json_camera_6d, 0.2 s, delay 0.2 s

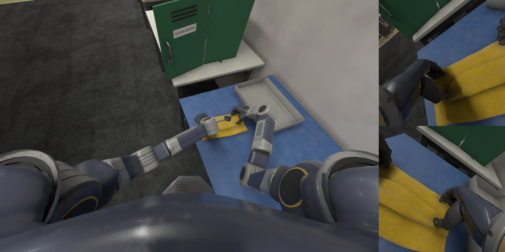R 293 -49 810, -11 51 86, -27 -84 46, 49, tips 15 14 124, 21 75 125, 4 81 124, -13 80 121, -28 78 109. L 98 -7 788, 12 45 89, 28 84 -46, 47, tips 15 -17 124, 21 -79 125, 3 -79 124, -12 -79 121, -28 -78 109. Base. Head 0 62. Camera 716, 0 -47 -88
{"right": {"position": [0.293, -0.049, 0.810], "rotation": [-0.957, 0.178, -0.228, -0.268, -0.844, 0.465], "gripper": 0.049, "thumb": [0.015, 0.014, 0.124], "index": [0.021, 0.075, 0.125], "middle": [0.004, 0.081, 0.124], "ring": [-0.013, 0.080, 0.121], "little": [-0.028, 0.078, 0.109]}, "left": {"position": [0.098, -0.007, 0.788], "rotation": [0.953, -0.302, 0.019, 0.276, 0.843, -0.462], "gripper": 0.047, "thumb": [0.015, -0.017, 0.124], "index": [0.021, -0.079, 0.125], "middle": [0.003, -0.079, 0.124], "ring": [-0.012, -0.079, 0.121], "little": [-0.028, -0.078, 0.109]}, "base": [0.000, 0.000, 0.000], "head": [0.001, 1.082]}

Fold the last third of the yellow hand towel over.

{"right": {"position": [0.296, -0.041, 0.810], "rotation": [-0.957, 0.178, -0.229, -0.268, -0.843, 0.466], "gripper": 0.071, "thumb": [0.015, 0.000, 0.124], "index": [0.021, 0.079, 0.125], "middle": [0.004, 0.090, 0.125], "ring": [-0.013, 0.087, 0.121], "little": [-0.028, 0.084, 0.109]}, "left": {"position": [0.100, 0.002, 0.789], "rotation": [0.954, -0.300, 0.022, 0.275, 0.841, -0.466], "gripper": 0.076, "thumb": [0.016, 0.003, 0.123], "index": [0.021, -0.087, 0.125], "middle": [0.003, -0.091, 0.125], "ring": [-0.013, -0.087, 0.121], "little": [-0.027, -0.083, 0.109]}, "base": [0.000, 0.000, 0.000], "head": [0.001, 1.080]}
